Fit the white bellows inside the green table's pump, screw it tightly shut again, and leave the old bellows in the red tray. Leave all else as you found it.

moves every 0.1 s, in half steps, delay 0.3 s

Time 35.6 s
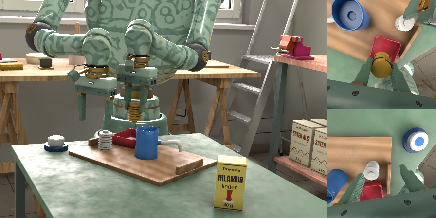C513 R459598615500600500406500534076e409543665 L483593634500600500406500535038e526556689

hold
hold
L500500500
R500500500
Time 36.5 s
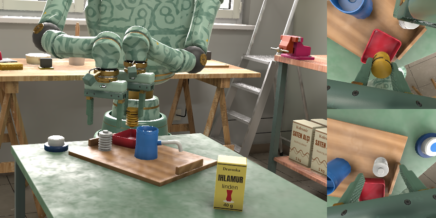C513 R463600615500600500403500524076e411544665 L482596636500600500404500527038e526557691

R501532503 L501542503
R499518502 L500540500
R500510500 L500532500
L500520500
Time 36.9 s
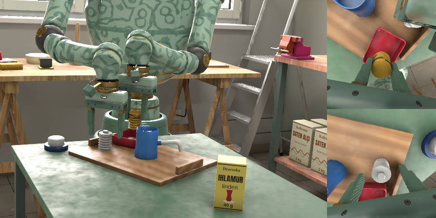C513 R463608616500600501403500525076e413545667 L484601637500600500404500527038e529558692

L499510502
hold
hold
hold
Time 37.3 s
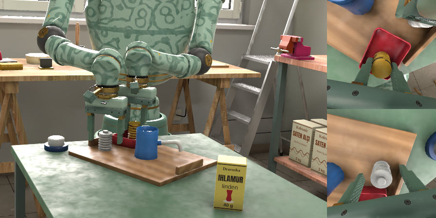C513 R463611616500600501403500525076e414545667 L484607637500600500404500527038e531558691

R500498500500500500460
R500498500500500500460
R500500500500500500472
hold
